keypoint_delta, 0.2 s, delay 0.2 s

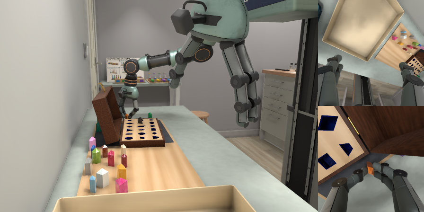R -153 306 1196, -13 99 5, -91 -14 38, 10, tips 0 -15 146, 12 12 147, -12 13 147. L 75 69 396, -4 97 26, -64 -22 74, 126, tips 0 75 145, 12 -74 147, -12 -74 147. Base. Camera 348, 0 21 98, 100 0 0

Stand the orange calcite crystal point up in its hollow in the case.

R500475500491499504509502497t500511495i500492497m500495497 L500500500 B500500500
